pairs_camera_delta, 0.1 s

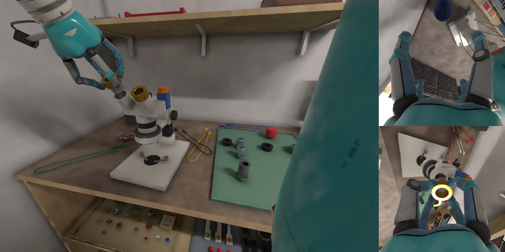R -186 -110 326, 16 50 85, 68 -68 27, 33, tips 0 -23 123, 23 0 123, 0 23 123, -23 0 123. L -420 -69 -198, 3 93 38, 36 -36 86, 126, tips 0 73 123, 73 0 123, 0 -73 123, -73 0 123. Base. Head -53 24. Camera 342, 0 -91 -41

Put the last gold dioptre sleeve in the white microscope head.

R: position x=-1 y=+4 z=+3 rotation rx=+0.0 ry=+0.1 rz=-0.2 grip=-15 thumb thumb_x=+0 thumb_y=+13 thumb_z=-6 index index_x=-20 index_y=+0 index_z=-9 middle middle_x=+0 middle_y=-19 middle_z=-9 ring ring_x=+21 ring_y=+0 ring_z=-10 | L: position x=+1 y=+0 z=+0 | base forward=+0 left=+0 turn_left=+0.0
